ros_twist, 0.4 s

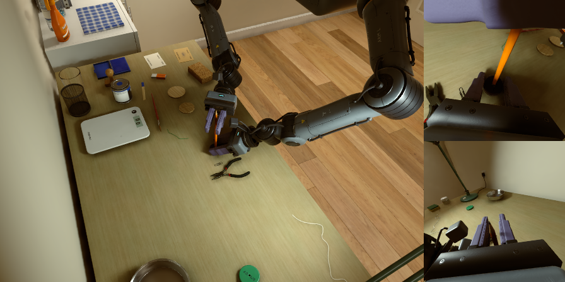R 501 248 897, 62 75 -21, 77 -64 0, 23. L 476 218 770, 63 -52 -58, -64 -77 0, 43. Base. Camera 774 869 1611, -26 -61 -75, -92 40 0

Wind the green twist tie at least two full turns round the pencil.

right_twist: {linear: {x: -0.026, y: -0.030, z: -0.015}, angular: {x: 0.16, y: -0.13, z: -0.02}}
right_gripper: {position: 0.023}
left_twist: {linear: {x: -0.002, y: 0.001, z: -0.002}, angular: {x: 0.00, y: 0.00, z: 0.00}}
left_gripper: {position: 0.040}
cmd_vel: {linear: {x: 0.000, y: 0.000}, angular: {z: 0.000}}
